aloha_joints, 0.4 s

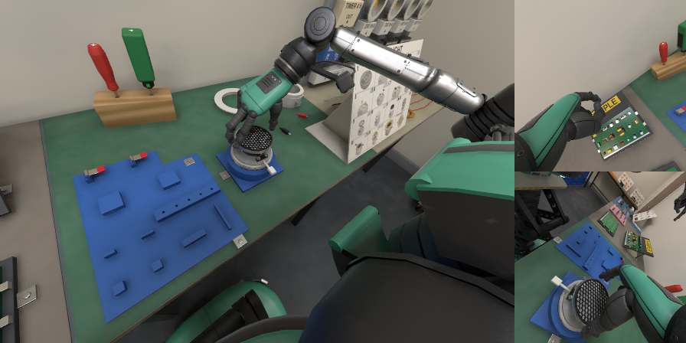R joints 103 89 -83 118 123 -73 -67, 421 -277 895, 11 0 -99, -1 100 -1, 96, tips 15 -9 124, 23 101 126, 6 103 126, -10 41 65, -22 40 59. L joints 124 62 -73 103 83 -93 40, 540 265 1102, 0 0 -100, -100 0 0, 0, tips 33 -78 95, 28 -109 121, 5 -40 64, -10 -38 59, -22 -37 55. Torso joints 152. Base. Head -37 41. Camera 172 -51 1182, 42 -45 -79, -58 -80 15
[2.160, 1.089, -1.266, 1.804, 1.445, -1.631, 0.692, 0.00, 0.033, -0.078, 0.095, 0.028, -0.109, 0.121, 0.005, -0.040, 0.064, -0.010, -0.038, 0.059, -0.022, -0.037, 0.055, 1.795, 1.553, -1.446, 2.058, 2.146, -1.276, -1.165, 1.00, 0.015, -0.009, 0.124, 0.023, 0.101, 0.126, 0.006, 0.103, 0.126, -0.010, 0.041, 0.065, -0.022, 0.040, 0.059, 0.152, 0.000, 0.000, 0.000, -0.644, 0.716]

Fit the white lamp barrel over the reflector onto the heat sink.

[2.160, 1.089, -1.266, 1.804, 1.445, -1.631, 0.692, 0.00, 0.033, -0.078, 0.095, 0.028, -0.110, 0.121, 0.005, -0.040, 0.064, -0.010, -0.037, 0.058, -0.021, -0.037, 0.055, 1.806, 1.552, -1.430, 2.056, 2.155, -1.296, -1.152, 0.99, 0.015, -0.009, 0.124, 0.023, 0.102, 0.126, 0.006, 0.104, 0.125, -0.010, 0.040, 0.066, -0.021, 0.039, 0.060, 0.152, 0.000, 0.000, 0.000, -0.643, 0.716]
